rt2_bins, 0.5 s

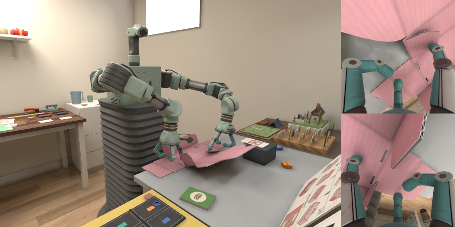R 426 -105 819, 2 -8 -100, 2 -100 9, 68, tips 0 -88 144, 16 9 109, -17 9 108. L 499 188 819, -2 -28 -96, -7 -96 28, 62, tips 0 80 147, 17 -9 108, -16 -9 108. Base. Camera 1034 -678 1236, -70 67 -22, 69 72 1

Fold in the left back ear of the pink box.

0 128 128 128 128 128 128 161 128 128 128 128 128 128 128 128 128 99 182 168 136 131 132 143 128 128 128 128 128 128 128 128 128 128 128 128
